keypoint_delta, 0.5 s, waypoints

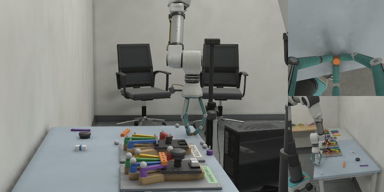R 191 445 1826, 0 100 0, 64 0 77, 16, tips 0 -14 199, 12 7 200, -12 7 200. Base. Camera 458, 0 16 99, 100 0 0

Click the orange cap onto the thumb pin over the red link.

R500500500510500512490500488t500503500i496497499m504498499 B500500500
